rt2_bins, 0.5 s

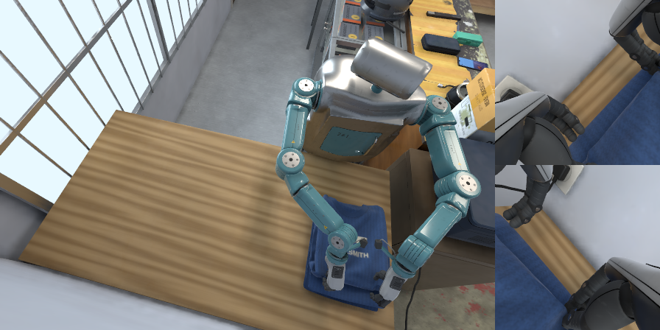R 697 -67 74, -6 0 -100, 100 5 -6, 0, tips 14 37 125, 21 51 126, 3 51 126. L 701 89 88, -7 1 -100, -98 16 7, 41, tips 15 -18 124, 21 -75 125, 4 -75 125. Base. Camera 838 -374 1045, -49 -4 -87, -15 99 4

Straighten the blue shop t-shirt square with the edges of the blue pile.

0 128 128 128 128 128 128 255 128 128 128 128 128 128 128 128 128 123 127 114 129 129 128 146 128 128 128 128 128 128 128 128 128 128 128 128
